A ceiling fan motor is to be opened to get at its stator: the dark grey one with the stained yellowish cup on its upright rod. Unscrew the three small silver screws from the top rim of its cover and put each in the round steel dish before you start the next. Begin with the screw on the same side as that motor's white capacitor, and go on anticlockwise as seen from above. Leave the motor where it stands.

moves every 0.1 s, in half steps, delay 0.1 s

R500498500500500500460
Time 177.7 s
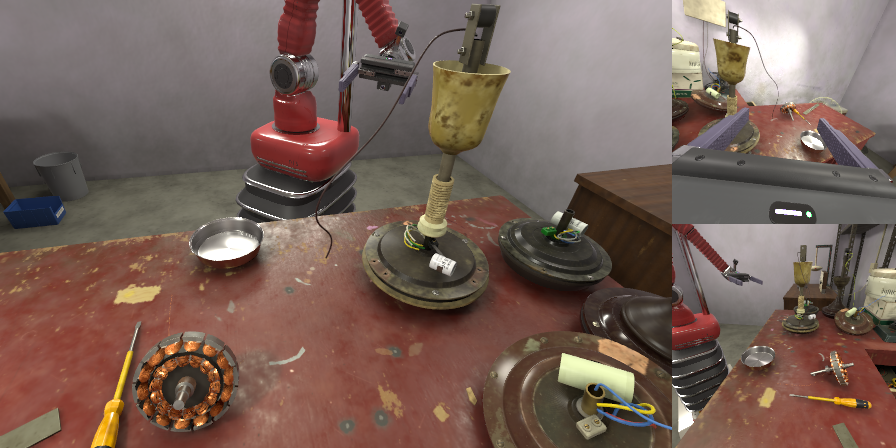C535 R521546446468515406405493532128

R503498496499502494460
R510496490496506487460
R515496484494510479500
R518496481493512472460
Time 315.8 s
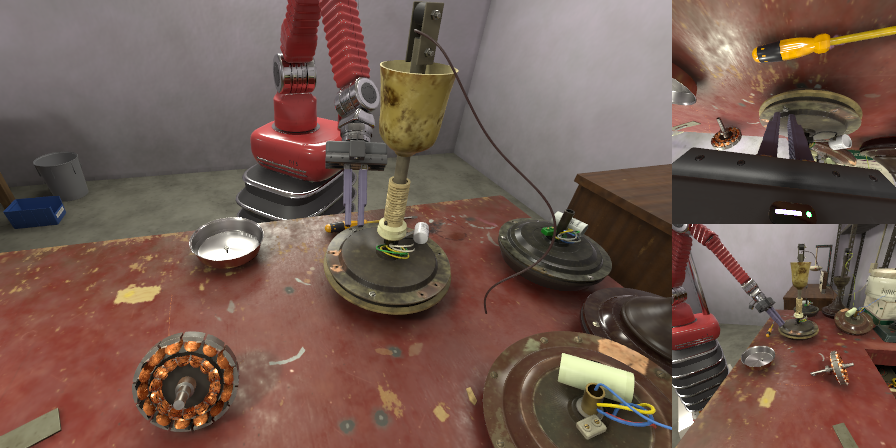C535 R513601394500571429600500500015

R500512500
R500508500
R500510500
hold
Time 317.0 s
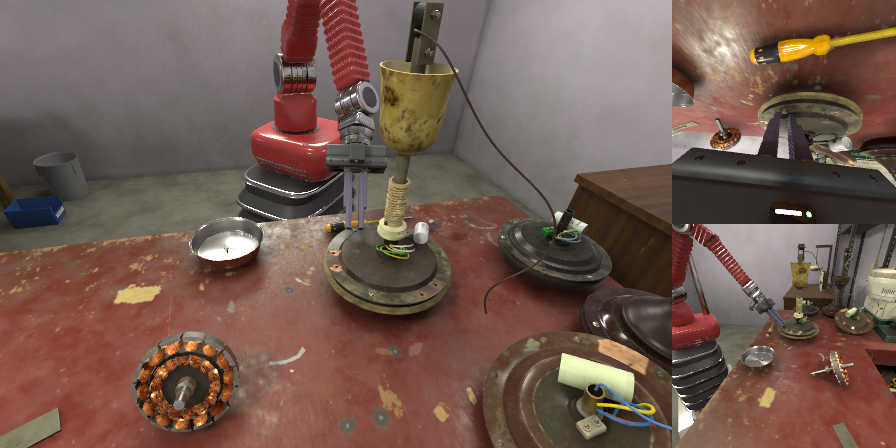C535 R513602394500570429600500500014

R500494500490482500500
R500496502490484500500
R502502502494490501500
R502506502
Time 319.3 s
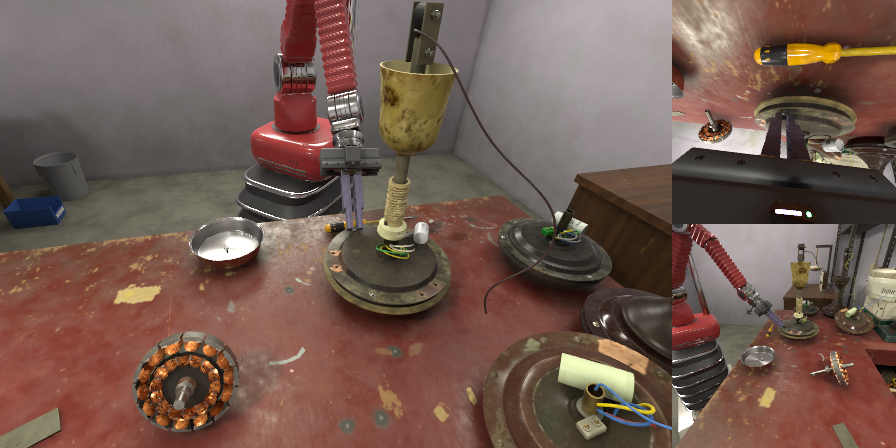C535 R513603395509565424599501512009

R506502503
R509502508
R516502513502502498500
R523502518502502498500
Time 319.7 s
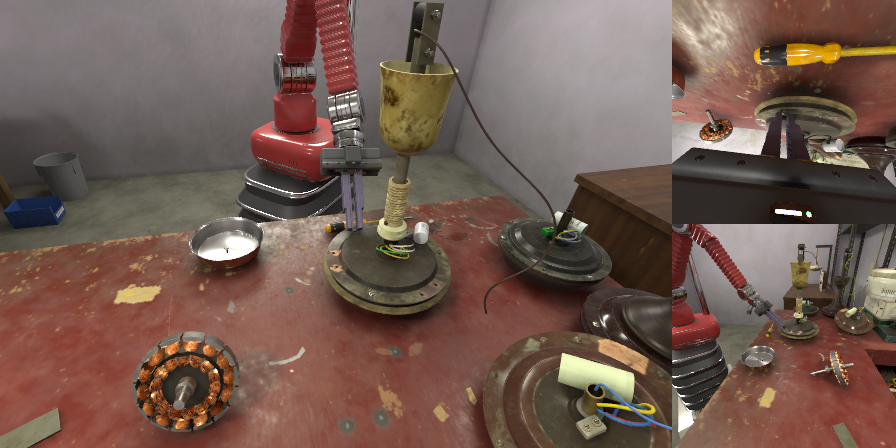C535 R514603395508565424599501511009

R527502521504504499500
R533502522504504499500
R537502523504506501500
R543502524504508501500
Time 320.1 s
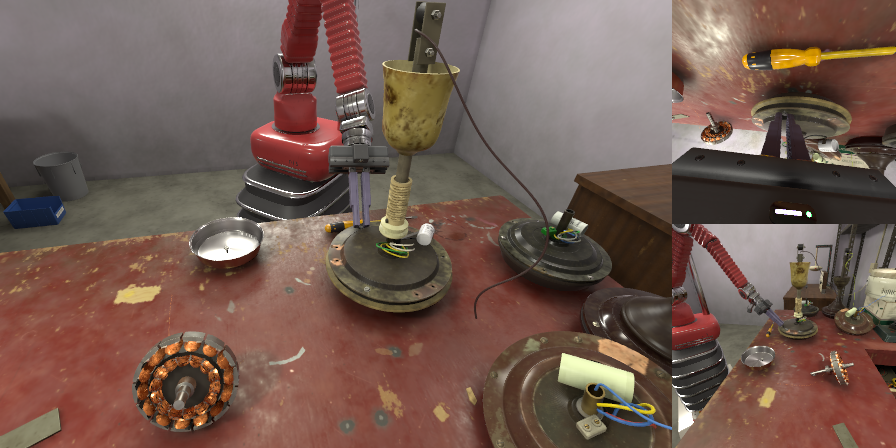C535 R518603399505565425600501507009

R545502522502510500500
R546502518502510498500
R546504516504510499500
R549504512504510499500
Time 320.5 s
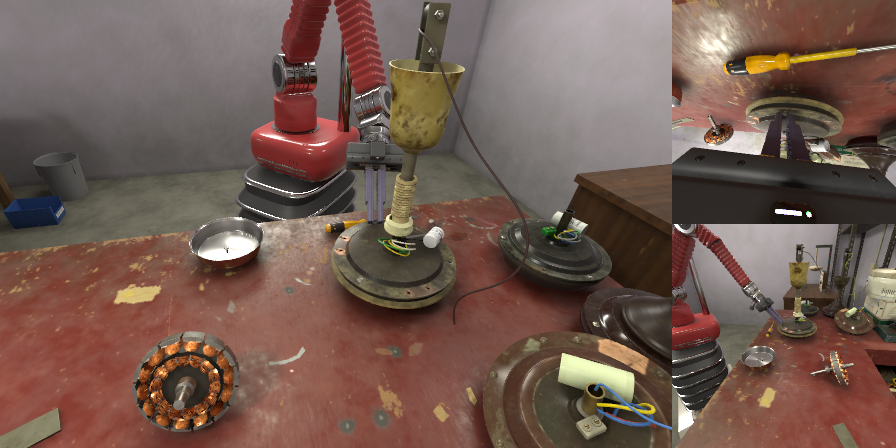C535 R526603402499566425600501499009

R551504511504512499500
R550504507502514500500
R550504505502514500500
R550504503504514499500
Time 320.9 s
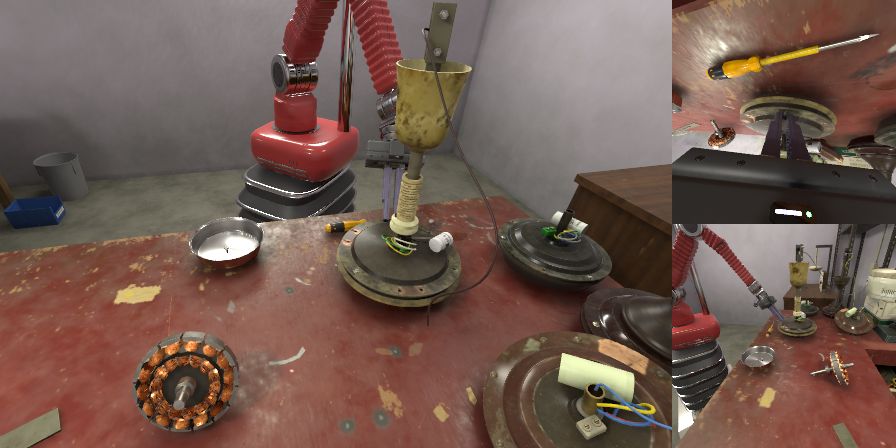C535 R535603404491567426599501488009

R551504499504514499500
R552504495502514498500
R550504492502516498500
R548504490502518498500
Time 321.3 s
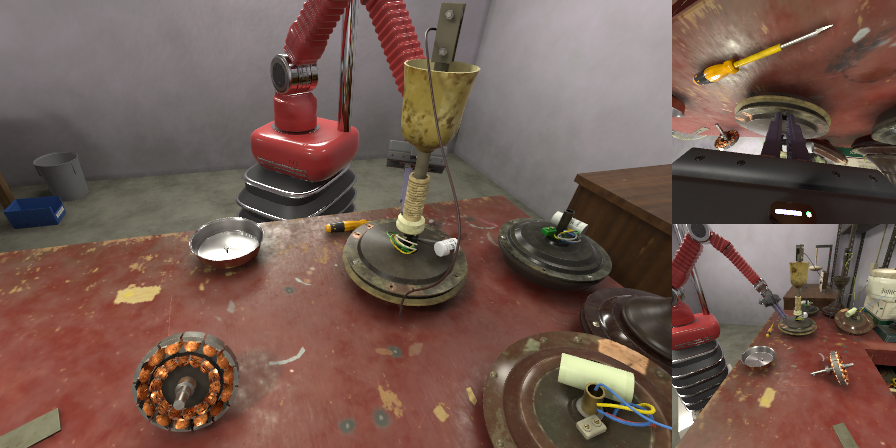C535 R543603404484568429598501479009

R549504486502518498500
R547504484502518498500
R546504480503518496500
R545504477503518496500
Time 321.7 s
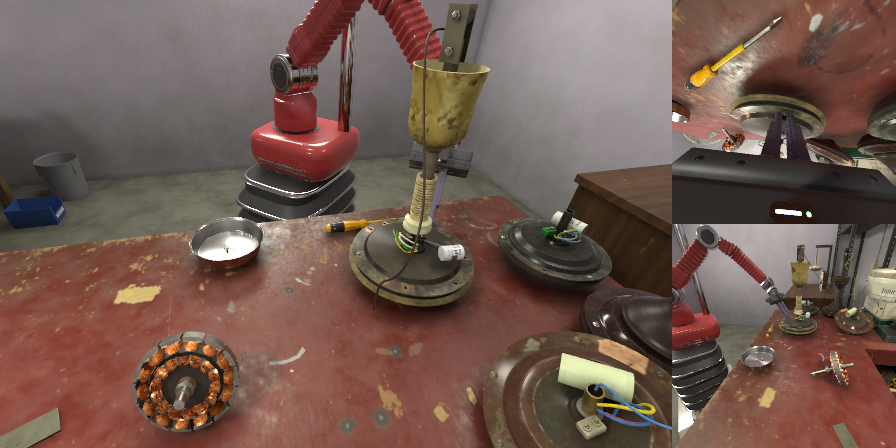C535 R553603401473569433593501463009

R545504475502520498500
R541504473502520498500
R540504470502520498500
R536504468503520496500
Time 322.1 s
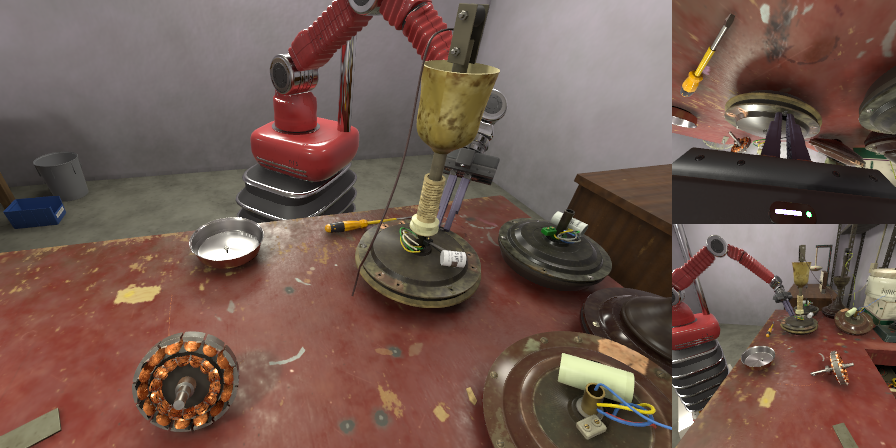C535 R561603396464570439586501450009

R534504467501520496500
R527504470500518498500
R525504472500516498500
R520504477500514498500
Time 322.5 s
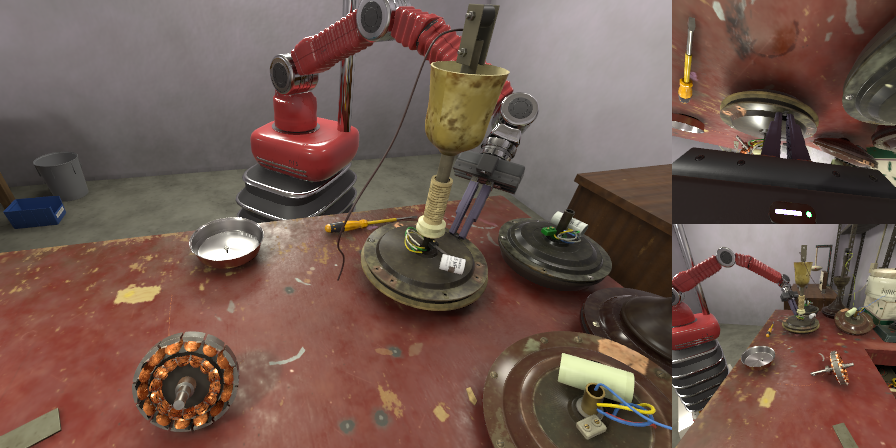C535 R567603391455571445578501438009

R516504480500510498500
R510504488500506498500
R506504491500504498500
hold
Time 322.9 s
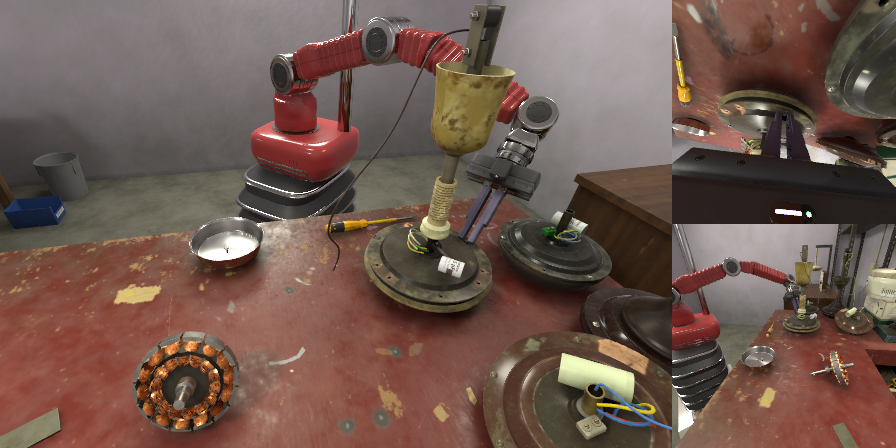C535 R569603388452571449573501432009

hold
hold
hold
hold
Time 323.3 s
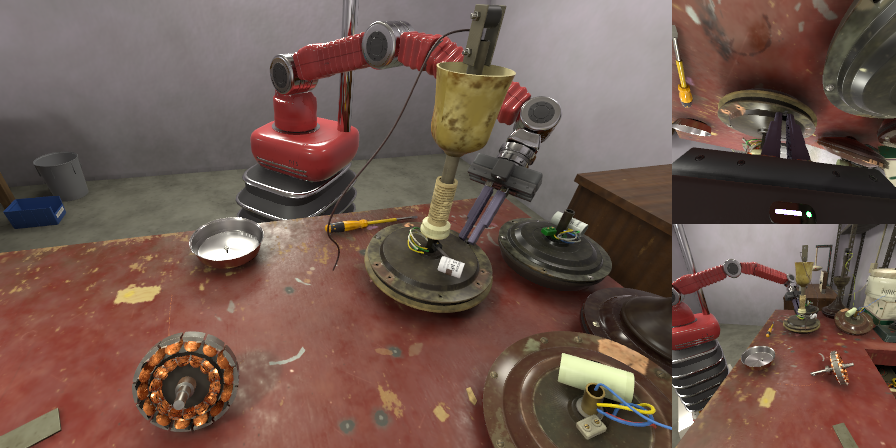C535 R569603387452571449573501432009

hold
hold
hold
R503504496500498498510
R502502498500498498506
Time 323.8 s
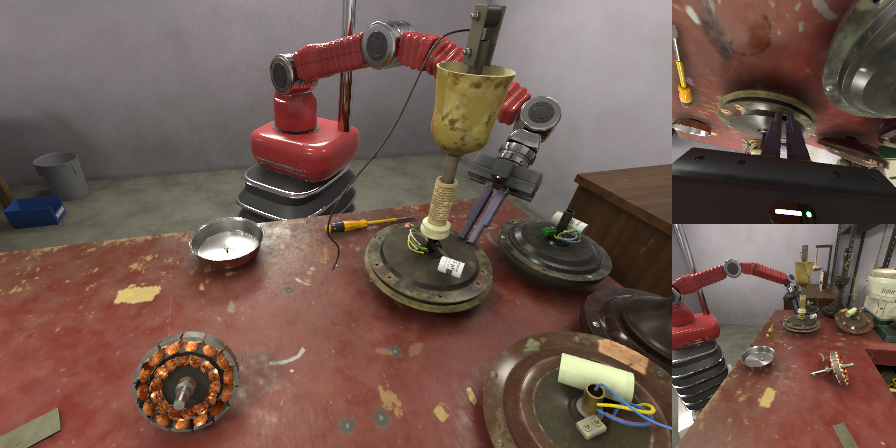C535 R569603387452571449573501432009

hold
hold
hold
hold
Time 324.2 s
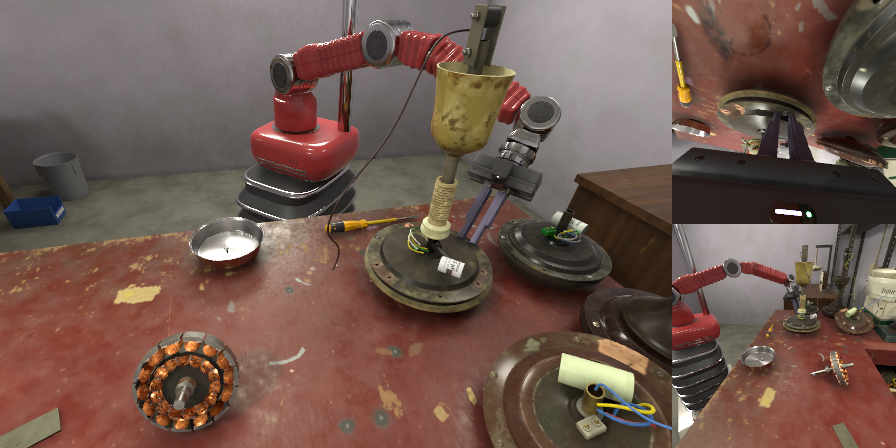C535 R569603387452572449573501432015

R500502498500500500500
hold
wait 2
R504486501502496498485
R508472501504490499500
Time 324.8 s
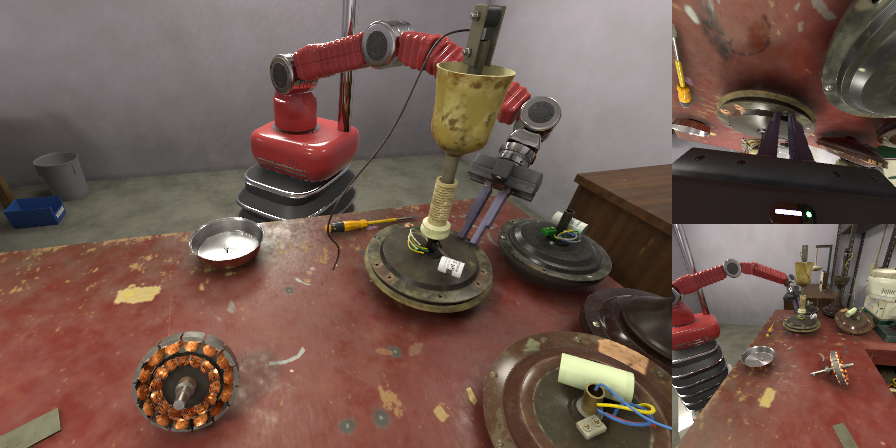C535 R569603387452572449573501432015

R508472501509482497500
R508486501511476498500
R506492501514472498500
R508492501514470498500
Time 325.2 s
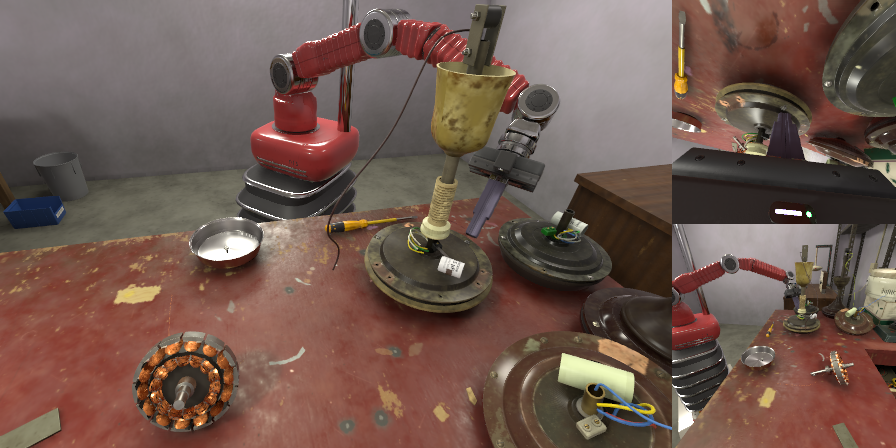C535 R571599388460575448582504443000

R506494499517468497500
R508494501515468496500
R508494501517468497500
R508494503517468497500
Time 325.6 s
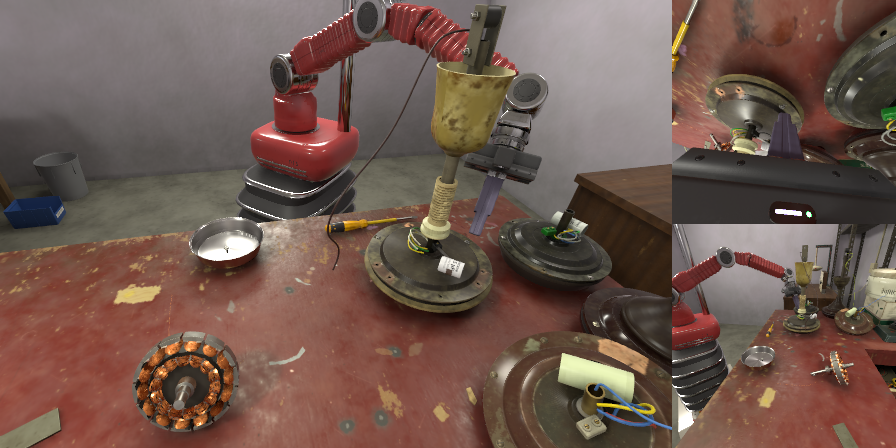C535 R573599388473582449593508463000

R506492501517468497500
R508494501515468496500
R506498499515468496500
R502502498517468497500
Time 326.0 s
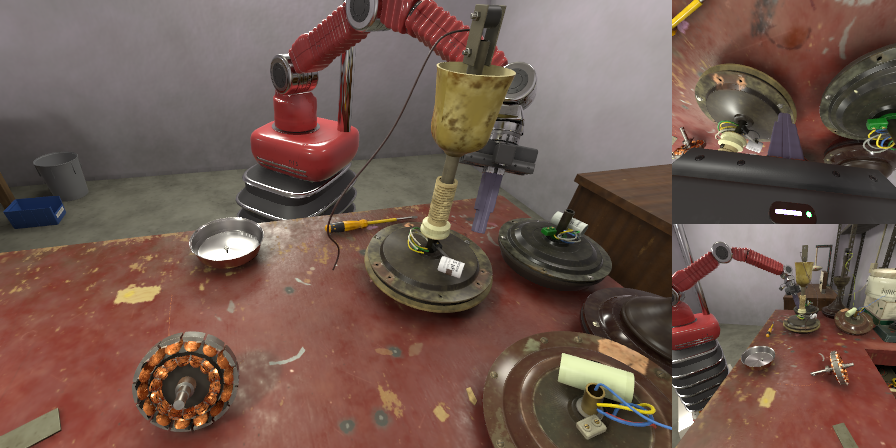C535 R574598388485587454599509486000

R502504500517468497500
R502504498515468496500
R502504498515468496500
R502504498516468499500
